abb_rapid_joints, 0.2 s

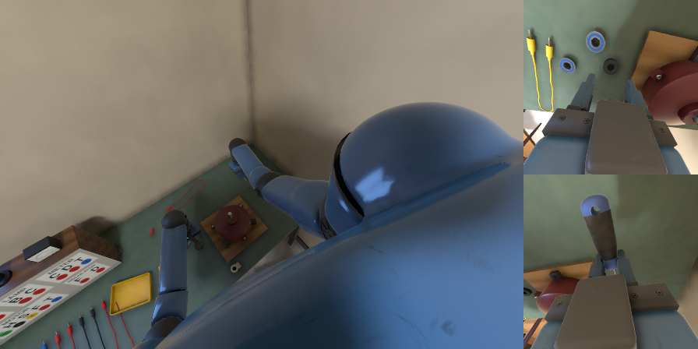R joints 12 35 42 0 -77 -13, 606 -325 92, 0 0 -100, 2 -100 0, 26. L joints -26 11 79 0 -90 27, 460 33 92, 0 0 -100, 3 -100 0, 56. Torso joints 818. Base. Camera 87 -45 952, 44 -35 -83, -62 -78 0
T_ROB_R: MoveAbsJ [11.8,34.6,42.3,0.2,-76.9,-12.8], vmax, fine, tool0;
T_ROB_R: g_MoveTo 25.6;
T_ROB_L: MoveAbsJ [-25.7,10.8,79.2,-0.1,-90.4,27.2], vmax, fine, tool0;
T_ROB_L: g_MoveTo 56.1;
Set_torso [817.6];
Set_base [0.0,0.0,0.0];

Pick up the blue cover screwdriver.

T_ROB_R: MoveAbsJ [11.8,35.7,38.9,0.2,-74.7,-12.8], vmax, fine, tool0;
T_ROB_R: g_MoveTo 17.0;
T_ROB_L: MoveAbsJ [-25.7,11.1,77.7,-0.1,-89.1,27.3], vmax, fine, tool0;
Set_torso [826.7];
Set_base [0.0,0.1,0.0];
